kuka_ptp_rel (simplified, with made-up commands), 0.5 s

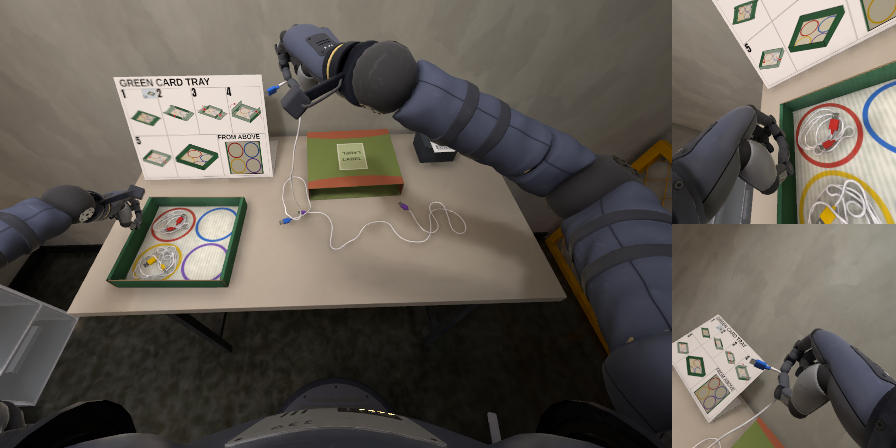R joints 75 23 -65 108 27 -55 52, 596 80 1220, 51 39 -77, 62 45 64, 0, tips 17 39 107, 19 52 108, 7 45 65, -10 42 57, -22 41 52. L joints 44 71 -64 84 48 -42 50, 552 517 873, 0 0 -100, -93 -37 0, 0, tips 17 -40 106, 20 -51 108, 7 -44 68, -10 -41 61, -22 -40 55. Torso joints 760. Base. Head 0 54. Camera 123 0 1462, 58 0 -81, 0 -100 0

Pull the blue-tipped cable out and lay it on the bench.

R: PTP_REL {A1 0.52, A2 0.32, A3 1.30, A4 0.96, A5 -0.11, A6 -0.31, A7 0.23}
L: PTP_REL {A1 -0.01, A2 0.03, A3 0.00, A4 0.06, A5 -0.03, A6 -0.01, A7 0.05}
L: GRIP(0.1)
